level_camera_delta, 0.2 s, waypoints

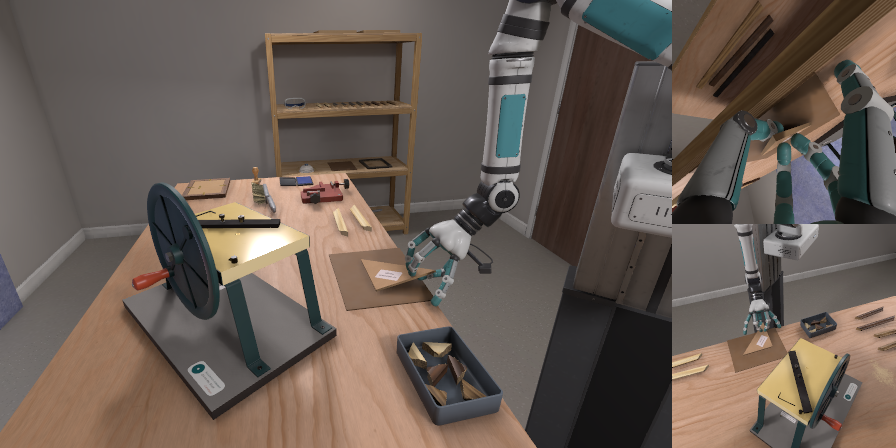R 182 464 758, -66 75 -4, -75 -66 -5, 16, tips 0 -15 143, 89 -29 145, 10 13 144, -9 13 143, -88 -29 145. Camera 498, -1 41 91, 100 1 0

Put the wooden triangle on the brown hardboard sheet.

R511485499500500500511t500491502i514495492m505507501r495506502l486496492
